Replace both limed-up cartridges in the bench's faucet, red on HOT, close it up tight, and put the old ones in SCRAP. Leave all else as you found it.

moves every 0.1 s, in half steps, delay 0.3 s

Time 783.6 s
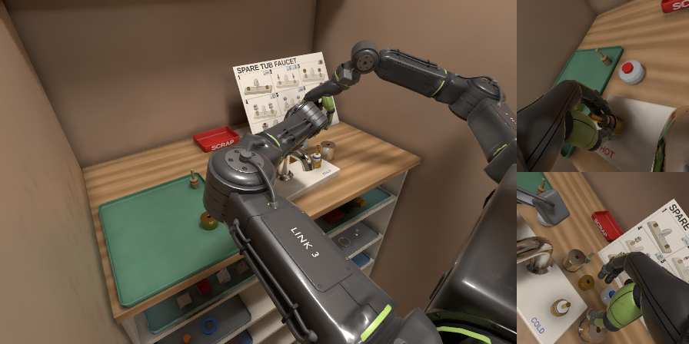C535 R541585440500600499412500547054t515513624i524581625m506582625r490541566l478539559e634560414 L498610396495600499600505492017t515470624i525438625m506436625r489457556l478458551e493556325

R477528515500488500500e479506505 L479424480501494498500t500514500i499486500m500488500r500502507l501502506
R470530519500484500500e471512508 L455436461501492498500t500506500r500500504l500501503e475456465
R468536519500482500500 L435462447499490497500r500500504e466448449
R468538519500480500500 L424486437500488496500r500500502l500500502e458458442
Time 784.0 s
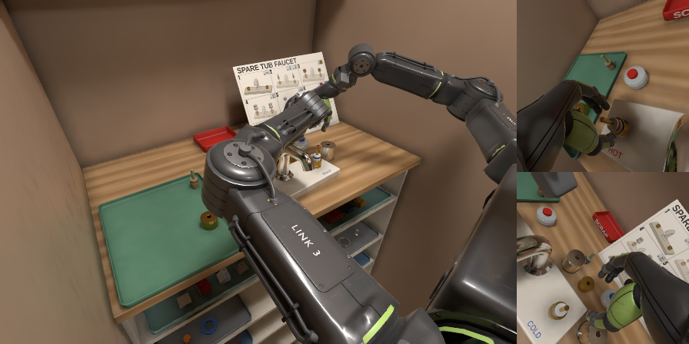C535 R538588442500600500410500544056t515512624i524582625m506583625r490541566l478539559e632560414 L497601396494600499599506491046t515483625i525423625m506421625r490459559l478460553e493552324

R470536519502480501500 L424504437502486496500r500500502e451484441
R474542516502482501500 L429526441502486496500r500500502e451510450
R480548512500482500500 L434544444500488496500l501500502e454522454
R489546508500488500500 L447560455499490497500r500501501
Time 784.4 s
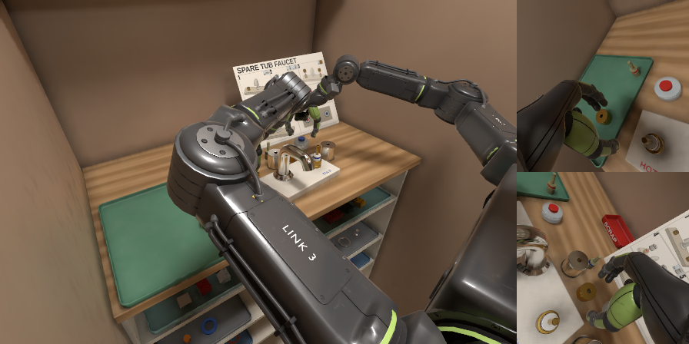C535 R532596447500600499405500532056t515512624i524582625m506583625r490541566l478539559e625563416 L484592385497600500600503499056t515489625i524418625m507418625r490459564l478461557e485542313

R495542502 L461568467501492498500
R498530499502498501500 L479560480500494500500
R501518498 L493542492
R501506498 L499520497500500500500
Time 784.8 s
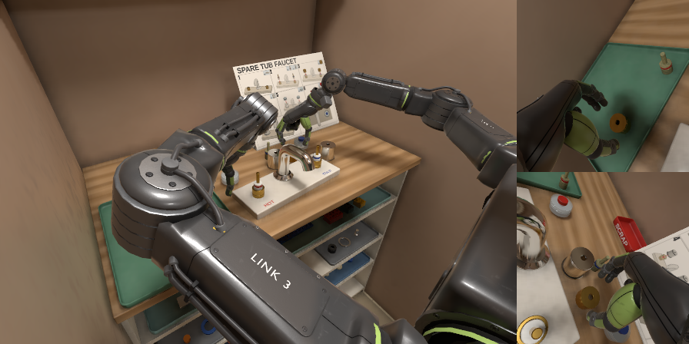C535 R527607450500600500402500520056t515512624i524582625m506583625r490541566l478539559e619568417 L470602374500600500600500508056t515489625i524418625m507418625r490459565l479461559e475546302

R502500496 L501506498
hold
hold
R497514501 L499514502
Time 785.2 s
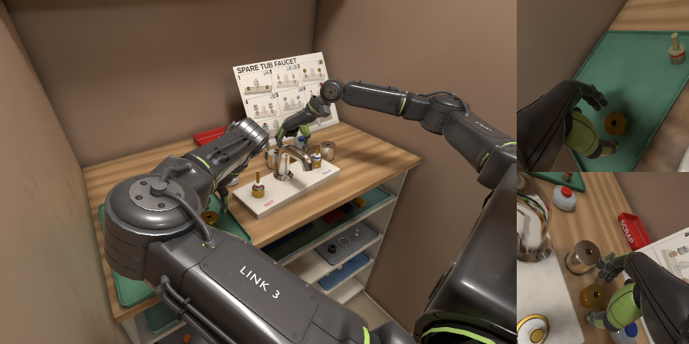C535 R527612450500600500402500519056t515512624i524582625m506583625r490541566l478539559e620570417 L467612372500600500599500511056t515489625i524418625m507418625r490460566l479461560e472551301

R496528503 L497528505
R499532502 L498530504
R500524500 L500524500
L501512498
